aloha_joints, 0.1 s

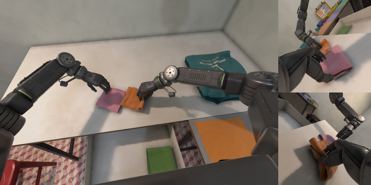R joints 66 44 -94 88 123 -39 -72, 483 -86 828, 0 22 -98, 3 98 22, 0, tips 18 35 103, 20 50 107, 3 45 104, -11 41 102, -23 42 92. L joints 59 32 -65 66 108 -79 -89, 535 124 868, 0 -15 -99, 35 93 -14, 50, tips 13 -8 104, 18 -71 105, 3 -71 105, -10 -72 102, -23 -73 92. Torso joints 732. Base. Head -9 54. Camera 126 -11 1392, 57 -9 -81, -15 -99 0
[1.034, 0.565, -1.127, 1.156, 1.893, -1.382, -1.545, 0.62, 0.013, -0.008, 0.104, 0.018, -0.071, 0.105, 0.003, -0.071, 0.105, -0.010, -0.072, 0.102, -0.023, -0.073, 0.092, 1.156, 0.766, -1.648, 1.543, 2.149, -0.681, -1.254, 0.00, 0.018, 0.035, 0.103, 0.020, 0.050, 0.107, 0.003, 0.045, 0.104, -0.011, 0.041, 0.102, -0.023, 0.042, 0.092, 0.732, 0.000, 0.000, 0.000, -0.151, 0.948]

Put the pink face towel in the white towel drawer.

[1.050, 0.543, -1.189, 1.106, 1.921, -1.366, -1.587, 0.63, 0.013, -0.008, 0.104, 0.018, -0.071, 0.105, 0.003, -0.071, 0.105, -0.010, -0.072, 0.102, -0.023, -0.073, 0.092, 1.155, 0.765, -1.647, 1.541, 2.149, -0.682, -1.256, 0.00, 0.017, 0.061, 0.089, 0.016, 0.029, 0.097, 0.004, 0.039, 0.101, -0.011, 0.042, 0.102, -0.023, 0.042, 0.092, 0.733, 0.000, 0.000, 0.000, -0.150, 0.948]
